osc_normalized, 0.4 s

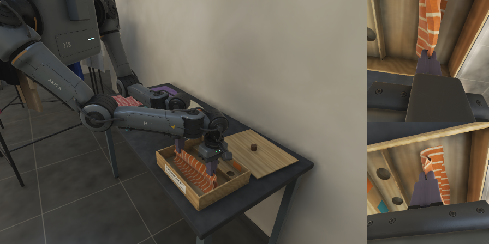R 595 -81 844, 0 0 -100, -67 -74 0, 2. L 449 18 850, 0 0 -100, -67 -74 0, 2. Base. Camera 648 -721 1402, -21 85 -48, 97 24 1

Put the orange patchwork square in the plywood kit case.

[0.080, 0.090, -0.096, 0.053, -0.038, -0.001, 0.98, 0.106, 0.119, -0.115, 0.000, 0.000, 0.000, 1.00, 0.000, 0.000, 0.000]
